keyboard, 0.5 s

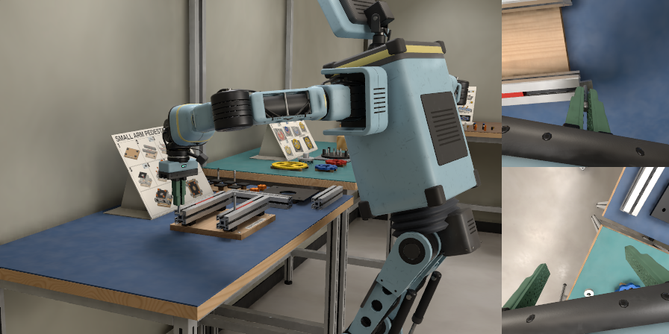R 453 312 2391, 0 100 0, -98 0 -18, 110. L -206 422 1797, 0 100 0, -68 0 -73, 7. Base. Camera 525, 0 17 98, 100 -1 0

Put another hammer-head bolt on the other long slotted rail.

L> w4 e4 x7
